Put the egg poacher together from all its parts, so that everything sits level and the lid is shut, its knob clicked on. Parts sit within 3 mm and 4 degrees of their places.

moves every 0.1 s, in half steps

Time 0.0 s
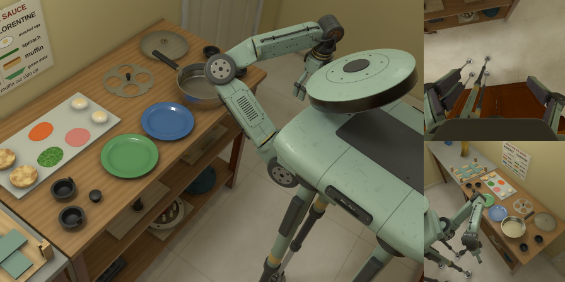C548 R607746542500600500570500571120e524711515

hold
B503498501
B512494505
B524489510
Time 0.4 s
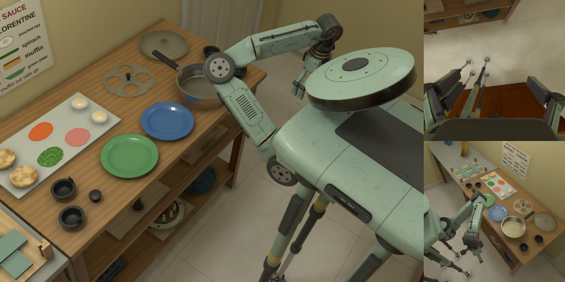C548 R605746544500600500570500572120e523711517

B536483515
B547478519
B553475522
B556474523
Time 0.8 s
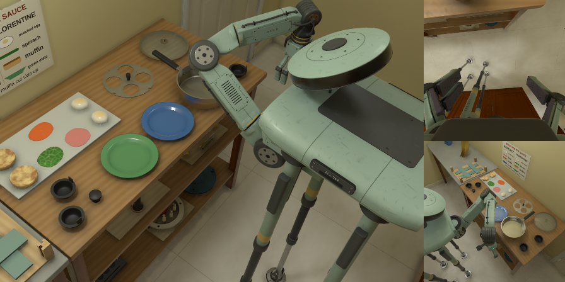C548 R590746564500600500565500576120e512711530

B558473524
B556474524
B552476522
B545479519
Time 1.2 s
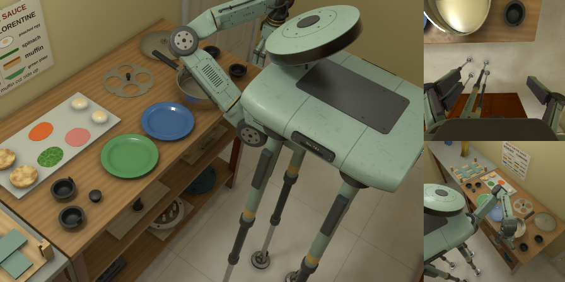C548 R571747586500600500560500580120e495711546

B535483515
B523489510
B511495505
hold
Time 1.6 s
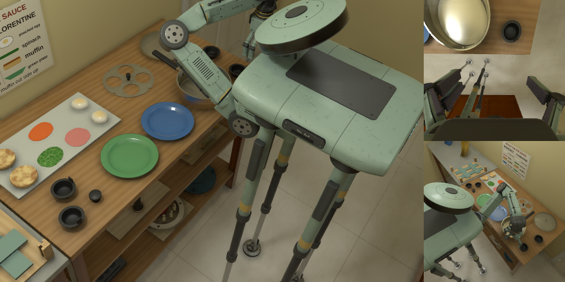C548 R564747593500600500558500581120e487711554

hold
hold
hold
hold
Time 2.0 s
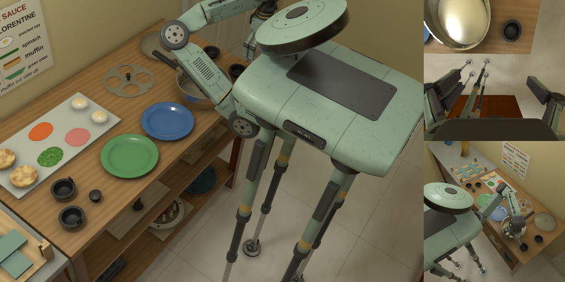C548 R564746593500600500558500581120e487711553

hold
R474506501500504500460
R444512503500510500460
R416520504500514500460
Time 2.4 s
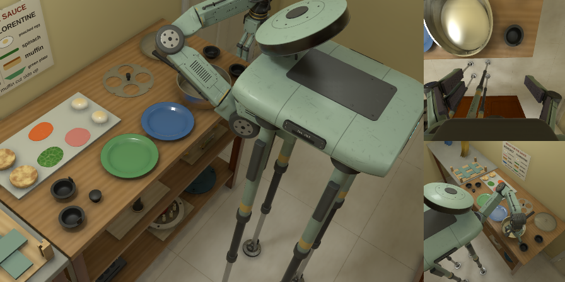C548 R556748593500600500562500579110e484715551

R400524504500516500460e448558456
R394524505500518500460e454540433
R394524505500518502460e466516417
R392524505500518502460e474510415
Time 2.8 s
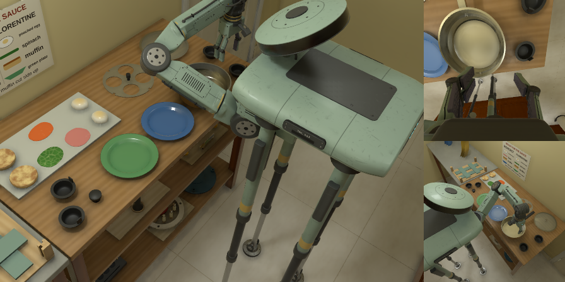C548 R534753595500600500571500570074e474724538

R392524505500518502465e480506418
R390524505500520502500e484512429
R390524505500520502500e488508435
R394524505500518502500e491510445
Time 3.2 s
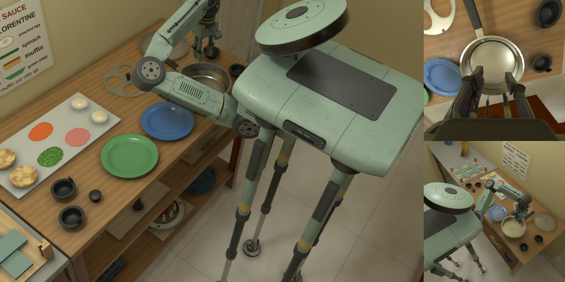C548 R511759596501600500581500559044e470727523

R392524505500518502500e498500448
R392524505500518500500e497508458
R392524505500518502500e498506466
R390524507500518502500e500500470
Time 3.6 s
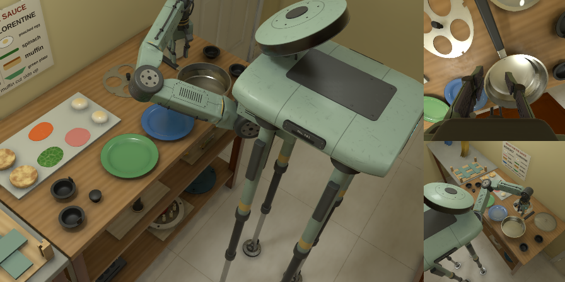C548 R488764597501600500588499548044e468729514

R394522507500518502500e498508482
R394522507500518502500e493522493
R394526507500518502500e494520497
R392526505500518502500e500500498
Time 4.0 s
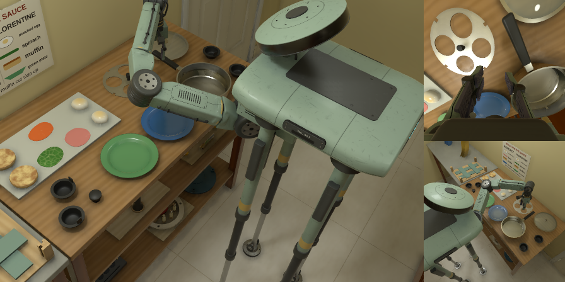C548 R466769598501600499594499535044e467732512

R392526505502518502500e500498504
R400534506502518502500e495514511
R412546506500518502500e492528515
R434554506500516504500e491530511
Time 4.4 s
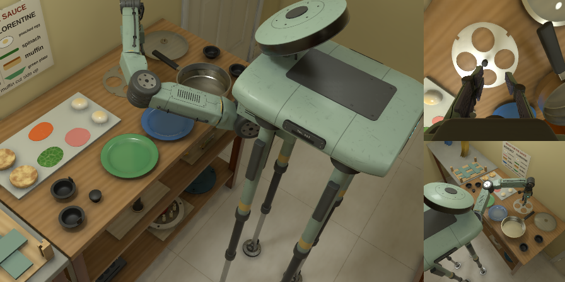C548 R445777599501600500597499523044e467734514

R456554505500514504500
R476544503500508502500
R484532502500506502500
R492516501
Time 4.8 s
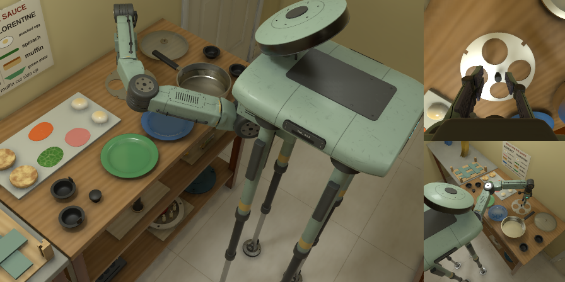C548 R440786600500600500599500517044e465740515

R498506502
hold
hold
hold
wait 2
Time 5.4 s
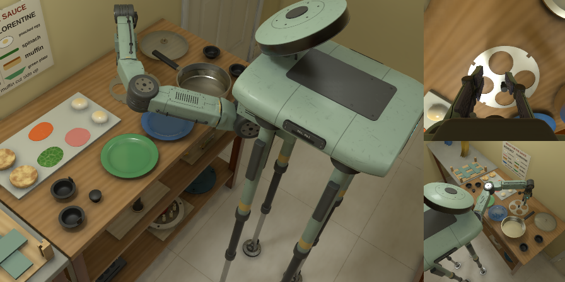C548 R440786600500600500599500517044e465740515

R512500482
R526502467
R537504455e504500445
R539508455502500498500e506500445
